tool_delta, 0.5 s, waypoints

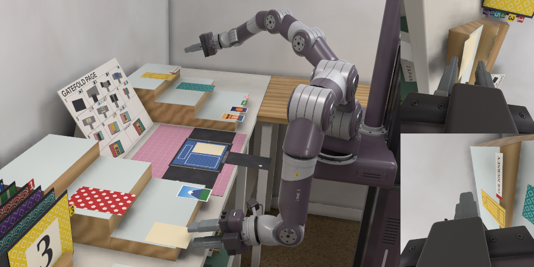R -46 479 1953, -92 31 23, 30 95 -8, 0. L 2 661 871, -93 28 23, -27 -96 7, 32. Base. Camera 713, 1 41 91, 100 -2 0

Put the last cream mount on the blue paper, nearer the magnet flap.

R501500500500500500500 L500503515500501500500 B500500500
